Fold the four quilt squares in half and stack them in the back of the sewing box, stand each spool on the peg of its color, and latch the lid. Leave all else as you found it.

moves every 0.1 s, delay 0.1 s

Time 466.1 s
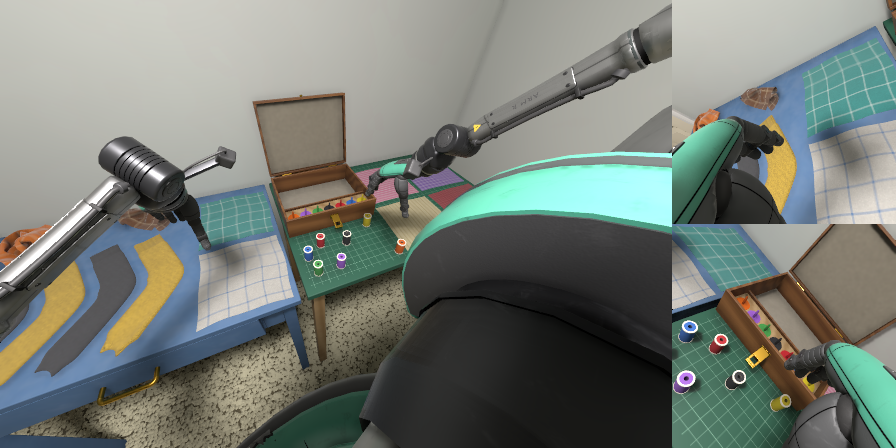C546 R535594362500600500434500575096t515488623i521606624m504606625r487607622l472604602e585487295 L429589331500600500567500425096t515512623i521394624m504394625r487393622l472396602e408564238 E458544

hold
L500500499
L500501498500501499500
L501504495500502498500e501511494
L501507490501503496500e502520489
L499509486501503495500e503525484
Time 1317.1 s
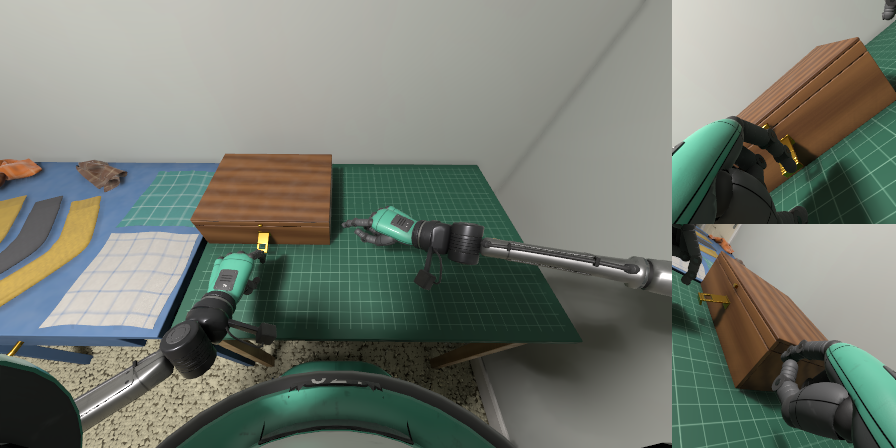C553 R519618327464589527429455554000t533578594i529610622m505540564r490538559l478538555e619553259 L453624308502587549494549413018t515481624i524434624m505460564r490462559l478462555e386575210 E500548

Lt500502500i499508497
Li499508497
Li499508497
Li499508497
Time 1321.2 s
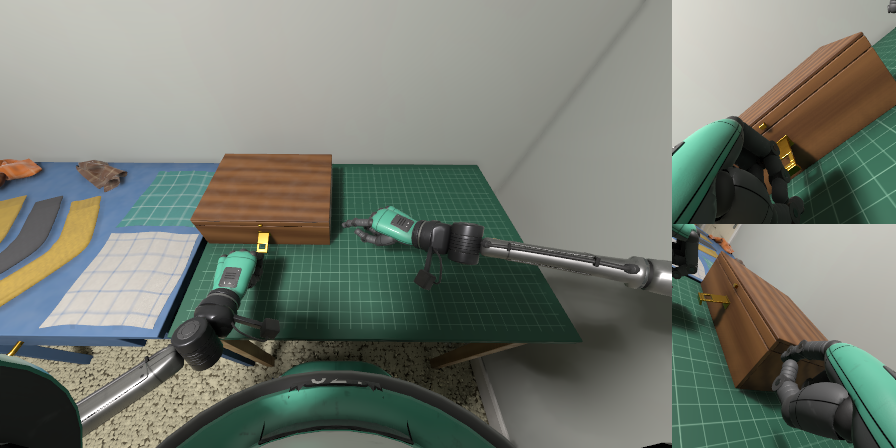C553 R519618327464589527429455554000t533578594i529610622m505540564r490538559l478538555e619553259 L454627313502585553496553416000t515469624i519467594m505460564r490462559l478462555e390580210 E500548

L500504510504500499500i499504494
L500503510503500500500
L500503510503500500500
L500502510503500500500
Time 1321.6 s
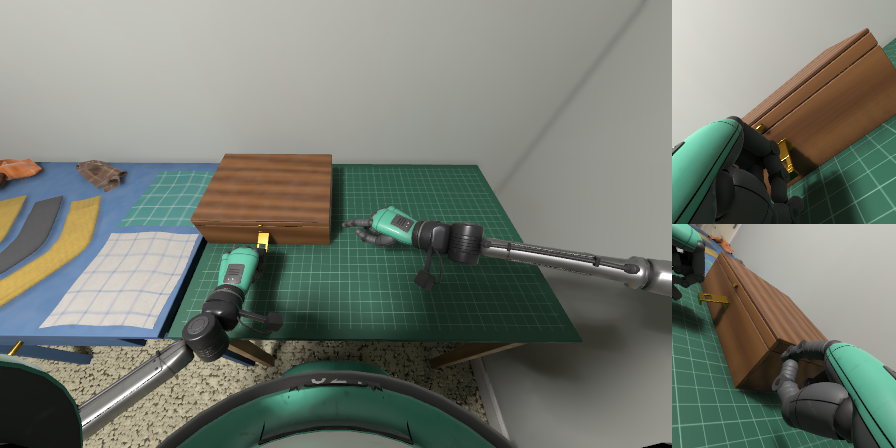C553 R519618327464589527429455554000t533578594i529610622m505540564r490538559l478538555e619553259 L454628318503582558497558418000t515469624i519467593m505460564r490462559l478462555e393583211 E500548

L499502509502500500500
L499501508502500500500
L500501506502500500500
L500500504
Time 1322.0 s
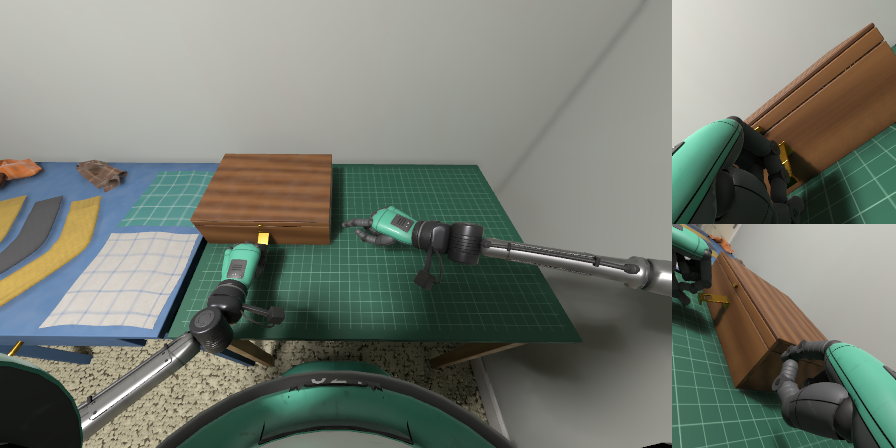C553 R519618327464589527429455554000t533578594i529610622m505540564r490538559l478538555e619553259 L454629321503580560497560420000t515469624i519467593m505460564r490462559l478462555e394585212 E500548

L500500502
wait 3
Li500503494
hold
hold
L500500501i500503494
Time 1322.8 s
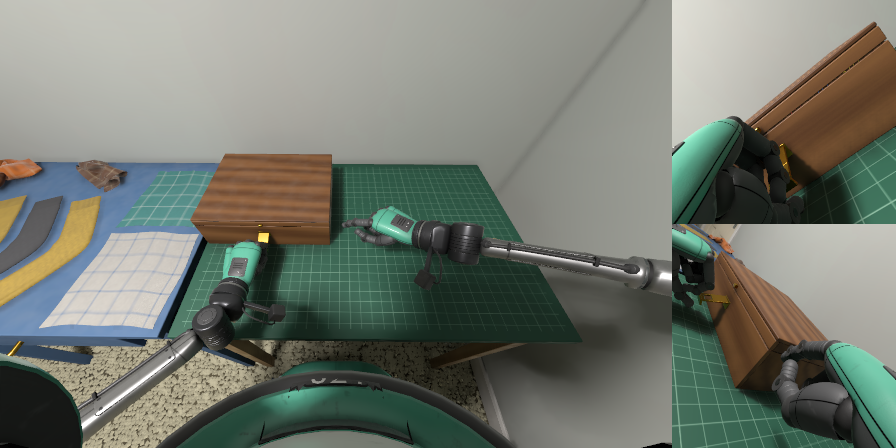C553 R519618327464589527429455554000t533578594i529610622m505540564r490538559l478538555e619553259 L454629322503579561497561421000t515469624i519467591m505460564r490462559l478462555e395586212 E500548

L500500502
L500499503501500500500
L499499504i500503494
L499499505
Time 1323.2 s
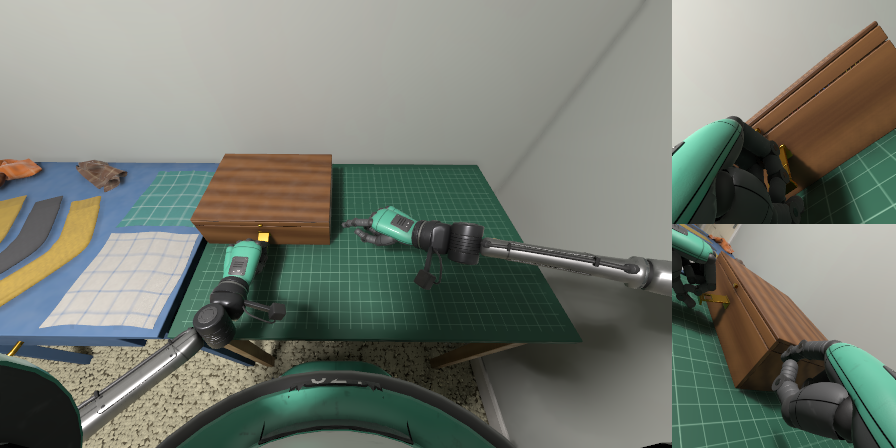C553 R519618327464589527429455554000t533578594i529610622m505540564r490538559l478538555e619553259 L454629324503579562497562421000t516469624i519467590m505460564r490462559l478462555e395586213 E500548

L500499504
L500498503i500503494
L500497502t502494499
L500495501t502493499
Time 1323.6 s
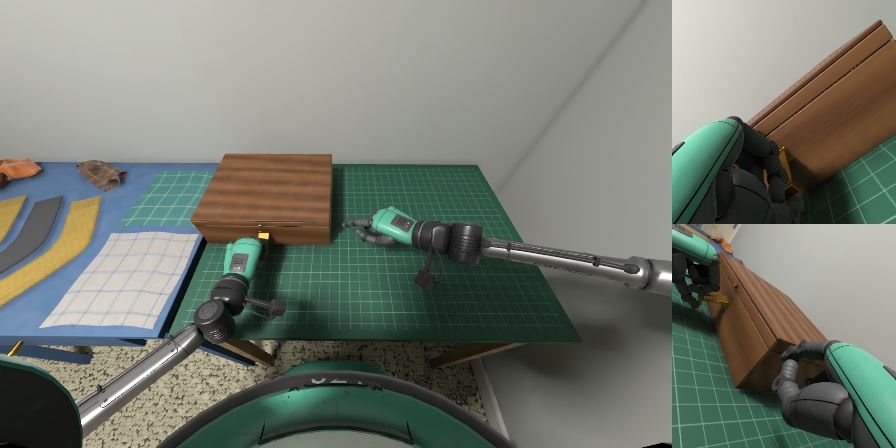C553 R519618327464589527429455554000t533578594i529610622m505540564r490538559l478538555e619553259 L454629325503579561497561421000t516469624i519468588m505460564r490462559l478462555e395586214 E500548

L500494501i499502495
L500494500t502493499
L500494499i500502495
L500494498t502493499i500503495
